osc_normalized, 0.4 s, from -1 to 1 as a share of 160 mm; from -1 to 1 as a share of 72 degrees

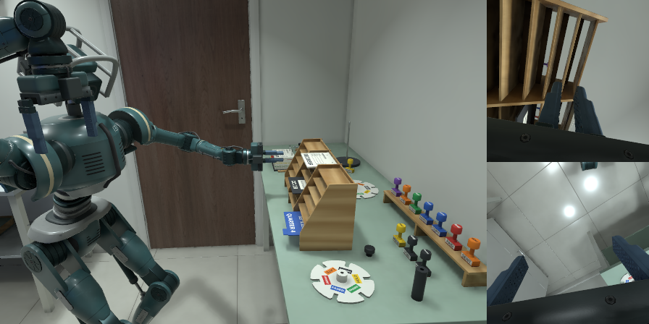R 356 -323 447, 0 0 -100, 0 100 0, 110. L 601 429 180, 95 31 -2, 2 1 100, 17. Base. Camera 878 -765 594, -33 88 -33, 94 33 -4

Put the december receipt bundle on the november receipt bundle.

[0.000, 0.000, 0.000, 0.000, 0.000, 0.000, -1.00, 0.241, -0.513, 0.132, 0.008, -0.015, -0.007, 0.69, 0.000, 0.000, 0.000]
